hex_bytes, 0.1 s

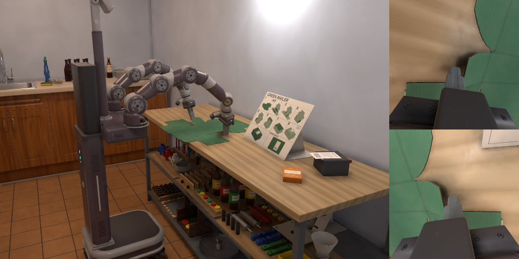R 184 575 1913, 3 96 29, 47 24 -85, 0. L -18 574 2280, 28 95 -12, 47 -24 -85, 0. Base. Camera 602, 0 28 96, 100 1 0

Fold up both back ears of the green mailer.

7FF7F6815800800800FFF7FB8078147E9811800FFF800800800
